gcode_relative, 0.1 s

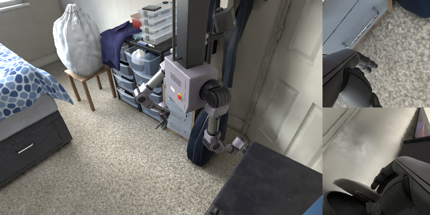R 329 -444 409, 5 -82 -57, -6 -57 82, 26, tips 15 27 124, 22 67 125, 5 67 125, -11 40 67, -27 37 60. L -66 324 268, -65 -13 -75, -72 -23 66, 96, tips 15 12 123, 26 -105 124, 5 -106 125, -16 -106 122, -40 -102 103. Base. Camera -558 -842 1579, 31 70 -64, 90 -44 -4

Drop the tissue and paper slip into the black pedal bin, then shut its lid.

T1 G91 G1 X-0.2 Y1.4 Z-6.8 A-0.3 B-0.2 C0.2 S24.7
